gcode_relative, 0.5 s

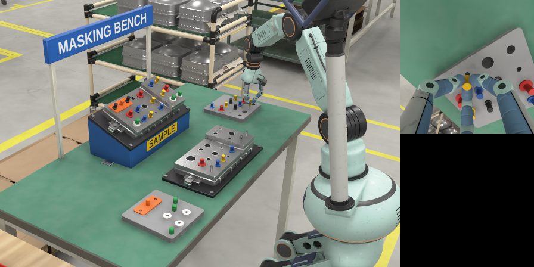R 431 -299 55, 0 1 -100, 89 46 0, 8, tips 0 -13 146, 10 6 146, -10 5 146. Base. Camera -379 1573 949, 43 -77 -46, -86 -51 4

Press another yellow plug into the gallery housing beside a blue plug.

G91 G1 X-14.4 Y67.5 Z67.6 A-0.1 B-0.1 C0.5 S0.0
